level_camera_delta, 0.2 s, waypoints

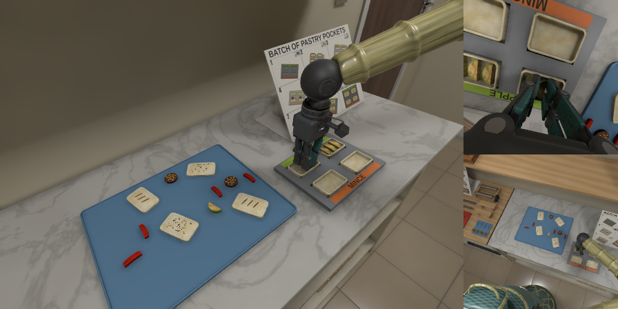R 180 456 500, -1 100 0, -80 -1 -60, 15. Base. Camera 499, -4 65 76, 100 6 0

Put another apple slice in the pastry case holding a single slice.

R500500500500500500514 B500500500
